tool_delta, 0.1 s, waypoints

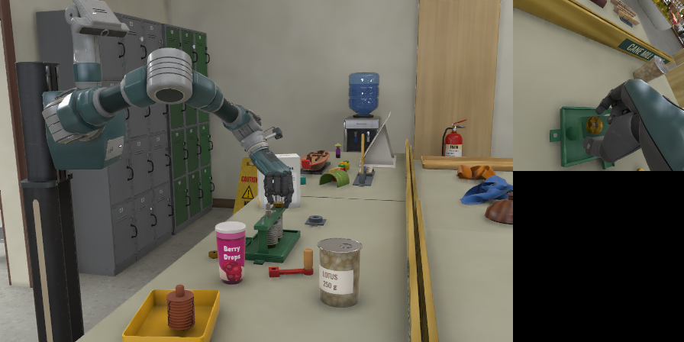R 51 313 1254, 0 100 -1, 67 -1 -74, 25, tips 15 19 124, 15 75 126, 6 44 74, -10 41 66, -21 39 60. Camera 414, 0 18 98, 100 2 0

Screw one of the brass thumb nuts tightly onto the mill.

R500500500500500502482t500512500i501485500m500500500r500500500l500500499
